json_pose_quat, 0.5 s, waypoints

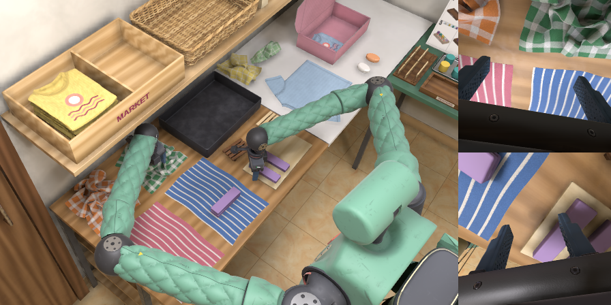R 623 -226 884, 0 0 -100, 78 -62 0, 60. L 895 74 933, 0 0 -100, 0 -100 0, 110. Base. Camera -25 700 2474, 39 -46 -80, -73 -68 4
{"right": {"position": [0.623, -0.226, 0.884], "rotation": [0.001, 0.900, 0.436, 0.002], "gripper": 0.060}, "left": {"position": [0.895, 0.074, 0.933], "rotation": [0.001, -1.000, 0.000, 0.001], "gripper": 0.110}, "base": [0.000, 0.000, 0.000]}

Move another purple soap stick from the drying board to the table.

{"right": {"position": [0.621, -0.328, 0.879], "rotation": [0.000, 0.989, 0.149, 0.000]}, "left": {"position": [0.895, 0.074, 0.932]}}
